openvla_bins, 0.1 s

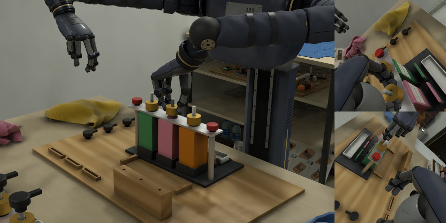R -224 -127 1318, -1 94 35, 68 26 -69, 50, tips 15 14 124, 23 79 126, 6 79 125, -10 41 66, -21 39 59. L 14 -11 1192, -3 94 33, 70 26 -67, 24, tips 14 -26 124, 23 -64 125, 8 -66 125, -10 -43 56, -22 -42 51. Base. Camera 1371, 0 -94 -35

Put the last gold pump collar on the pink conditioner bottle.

128 128 128 128 128 128 133 128 128 128 128 128 128 128 128 128 128 128 128 128 128 128 128 128 128 128 165 142 23 128 128 128 128 128 128 128 128 128 128 128 128 128 128 128 128 128 128
